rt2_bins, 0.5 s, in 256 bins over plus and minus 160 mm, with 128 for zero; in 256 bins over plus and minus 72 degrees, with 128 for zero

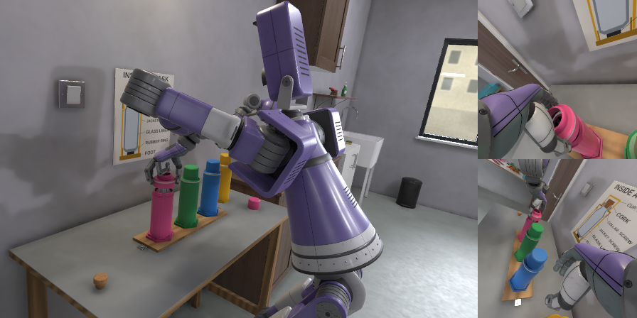R 446 -240 296, 0 0 -100, 54 84 0, 47, tips 15 16 124, 24 78 125, 6 78 125, -10 41 66. L 436 139 221, 0 -1 -100, -70 -71 1, 64, tips 15 -8 124, 24 -88 125, 6 -87 125, -10 -43 56. Base. Camera -244 869 571, 47 -85 -24, -85 -51 13

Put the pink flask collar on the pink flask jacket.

0 128 128 128 128 128 128 131 128 128 128 128 128 128 128 128 128 128 128 128 128 128 108 128 128 128 122 128 128 128 128 128 128 128 128 128 128 128 128 128 128 128
